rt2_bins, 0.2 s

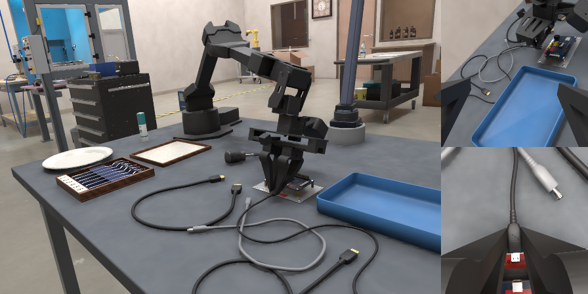R 411 -7 24, 31 -7 -95, -20 -98 1, 10. L 306 242 188, 53 -73 -43, -83 -35 -43, 66. Camera 915 258 283, -76 -58 -29, -58 81 -9

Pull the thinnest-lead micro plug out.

0 129 126 125 126 125 127 255 128 128 128 128 128 128 0
